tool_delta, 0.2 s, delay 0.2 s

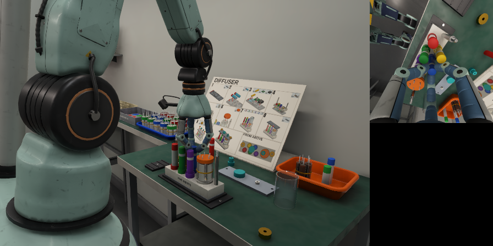R 25 247 686, 1 100 2, 78 -2 63, 12, tips 0 -13 146, 13 8 146, -12 7 146. Base. Camera 360, 0 25 97, 100 0 0

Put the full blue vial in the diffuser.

R500500500500500500509t500494500i505502500m495502500
